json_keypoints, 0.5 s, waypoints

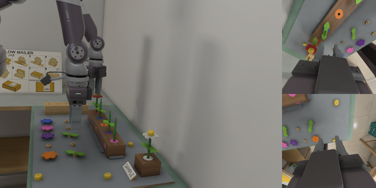R 371 -241 183, 0 0 -100, 0 -100 0, 40. L 504 133 183, 1 0 -100, -84 -54 0, 33. Base. Camera 268 -1025 491, 36 90 -25, 93 -35 10
{"right": {"points": [372.0, -240.7, 302.9, 371.4, -210.7, 182.9, 371.4, -271.1, 183.0]}, "left": {"points": [503.1, 133.9, 303.1, 481.6, 119.1, 183.1, 526.0, 147.5, 183.2]}, "base": [0.0, 0.0, 0.000]}

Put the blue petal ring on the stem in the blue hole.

{"right": {"points": [372.3, -240.5, 302.9, 371.8, -210.4, 182.9, 371.8, -270.8, 183.0]}, "left": {"points": [355.3, 185.7, 223.6, 344.5, 161.9, 103.5, 366.4, 209.9, 103.6]}, "base": [0.1, -0.1, 0.000]}
